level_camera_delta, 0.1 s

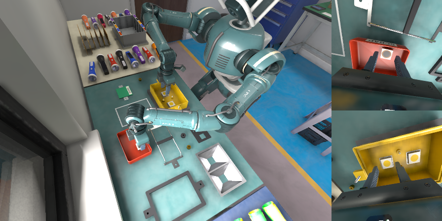R 30 634 621, -1 100 1, 44 1 -90, 47. L -77 645 302, 0 100 -1, 45 -1 -89, 46. Base. Camera 690, 4 80 60, 100 -5 0

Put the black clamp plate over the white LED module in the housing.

R488457509500494500483 L527471510500500500481 B500500500
